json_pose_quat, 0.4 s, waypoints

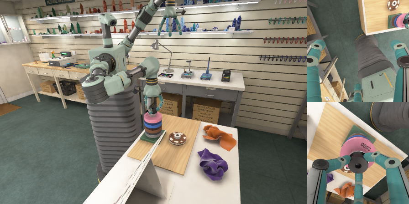R 361 -386 195, -1 0 -100, 28 96 0, 35, tips 0 -25 145, 26 8 145, -20 14 145. L 454 -32 557, 0 0 -100, 0 -100 0, 142, tips 0 82 147, 71 -41 147, -71 -41 147. Base. Camera 439 -1125 604, -9 89 -44, 100 8 -3
{"right": {"position": [0.361, -0.386, 0.195], "rotation": [0.002, -0.144, -0.990, 0.001], "gripper": 0.035, "thumb": [0.000, -0.025, 0.145], "index": [0.026, 0.008, 0.145], "middle": [-0.020, 0.014, 0.145]}, "left": {"position": [0.454, -0.032, 0.557], "rotation": [0.001, -1.000, 0.000, 0.001], "gripper": 0.142, "thumb": [0.000, 0.082, 0.147], "index": [0.071, -0.041, 0.147], "middle": [-0.071, -0.041, 0.147]}, "base": [0.000, 0.000, 0.000]}

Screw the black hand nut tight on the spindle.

{"right": {"position": [0.360, -0.386, 0.195], "rotation": [0.002, -0.101, -0.995, 0.001], "gripper": 0.020, "thumb": [0.000, -0.004, 0.135], "index": [-0.006, 0.003, 0.130], "middle": [0.002, -0.009, 0.127]}, "left": {"position": [0.453, -0.031, 0.557], "rotation": [0.000, -1.000, 0.000, 0.000]}}
